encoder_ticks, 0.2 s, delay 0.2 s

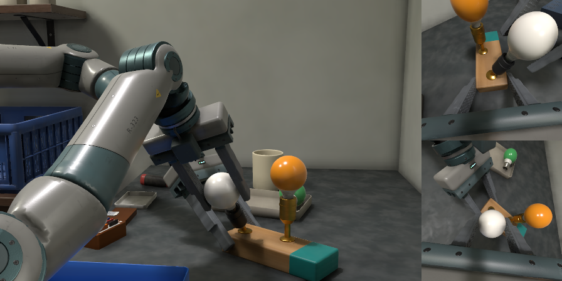R joints 61 -4 -49 88 39 -92 164, 689 184 113, 40 42 -82, 91 -24 32, 58. L joints 89 55 -110 103 -107 24 16, 719 235 25, 55 -49 -68, -66 -75 0, 72. Torso joints 598. Camera 669 -603 345, 0 98 -17, 100 0 -1
2746,1999,1487,3047,2494,1001,3915,58,3066,2676,799,3217,826,2320,2230,72,598

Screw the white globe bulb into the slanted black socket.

2777,2024,1445,3048,2541,1031,3724,71,3065,2676,800,3215,823,2321,2234,58,598
